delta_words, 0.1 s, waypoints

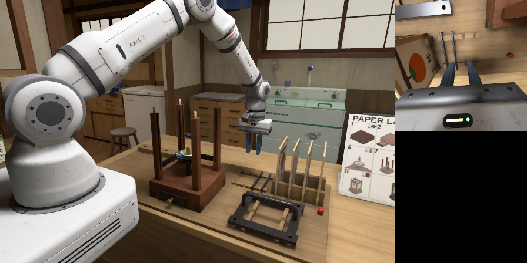R 201 339 829, -1 100 0, -87 -1 48, 26. Base. Camera 482, 0 30 95, 100 2 0

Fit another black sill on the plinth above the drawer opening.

R right 21 down 48 near 6 tipright 1 B499500500
